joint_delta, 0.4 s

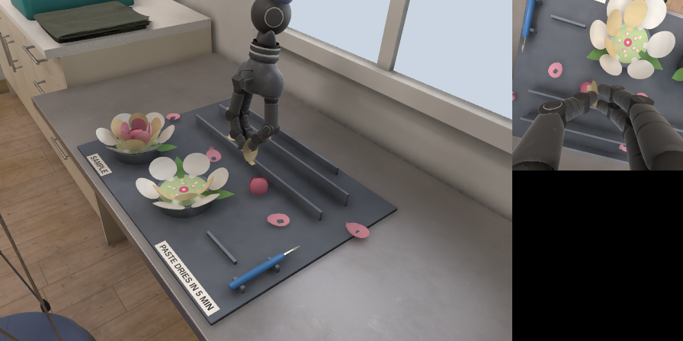R joints 68 69 -94 108 -76 -7 47, 531 -486 139, -20 3 -98, 15 99 0, 0, tips 0 -11 177, 15 8 178, -15 7 178. Torso joints 921. Base. Camera -132 -900 634, 69 41 -60, 53 -85 3

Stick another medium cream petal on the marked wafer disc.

R513485470522500511867500t500503499i500497499m500497499 B500500500
